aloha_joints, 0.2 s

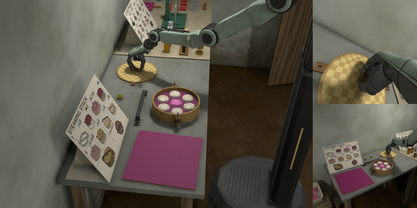R joints 19 44 36 9 -44 -14, 812 -204 27, 0 0 -100, 99 -15 0, 29, tips 20 32 148, 31 80 150, 8 82 149, -14 48 80. Torso joints 698. Base. Camera 176 1644 1214, 22 -77 -60, -96 -27 0
[0.325, 0.775, 0.632, 0.149, -0.776, -0.242, 0.25, 0.020, 0.032, 0.148, 0.031, 0.080, 0.150, 0.008, 0.082, 0.149, -0.014, 0.048, 0.080, 0.698, 0.000, 0.000, 0.000]

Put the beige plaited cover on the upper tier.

[0.325, 0.774, 0.634, 0.149, -0.777, -0.241, 0.23, 0.019, 0.034, 0.149, 0.031, 0.077, 0.150, 0.008, 0.080, 0.150, -0.013, 0.048, 0.079, 0.698, 0.000, 0.000, 0.000]
